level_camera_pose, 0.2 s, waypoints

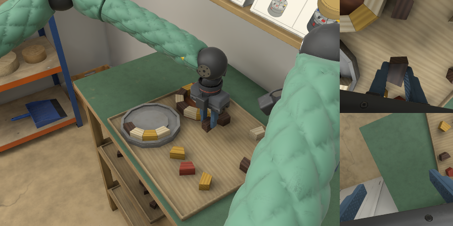R 220 486 438, 0 100 0, -42 0 91, 110. L 92 735 803, 1 100 0, 72 -1 -69, 27. Camera 823, -2 66 75, 100 4 0
R555621360500600500458500591110 L523684451501600500572499431027

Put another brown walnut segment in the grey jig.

R555622359500600500458500591110 L508683455500600500583500444000
